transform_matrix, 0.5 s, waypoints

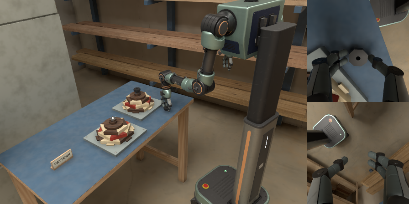R 361 -300 182, 0 0 -100, 86 -51 0, 48, tips 0 -33 146, 12 32 147, -12 32 147. L 429 242 24, 0 -1 -100, -96 28 0, 49, tips 0 33 146, 12 -32 147, -12 -33 147. Base. Camera -660 1133 883, 70 -50 -50, -61 -79 -6
right matrix: 0.510 0.860 0.005 0.361 0.860 -0.510 0.003 -0.300 0.005 0.002 -1.000 0.182; gripper: 0.048; thumb: 0.000 -0.033 0.146; index: 0.012 0.032 0.147; middle: -0.012 0.032 0.147
left matrix: -0.276 -0.961 -0.002 0.429 -0.961 0.276 -0.006 0.242 0.006 0.000 -1.000 0.024; gripper: 0.049; thumb: 0.000 0.033 0.146; index: 0.012 -0.032 0.147; middle: -0.012 -0.033 0.147
base: 0.000 0.000 0.000

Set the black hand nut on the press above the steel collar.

right matrix: 0.510 0.860 0.005 0.361 0.860 -0.510 0.004 -0.301 0.006 0.002 -1.000 0.182; thumb: 0.000 -0.032 0.146
left matrix: -0.276 -0.961 -0.001 0.429 -0.961 0.276 -0.005 0.241 0.005 -0.001 -1.000 0.022; gripper: 0.027; thumb: 0.000 0.027 0.145; index: 0.012 -0.028 0.147; middle: -0.012 -0.029 0.147
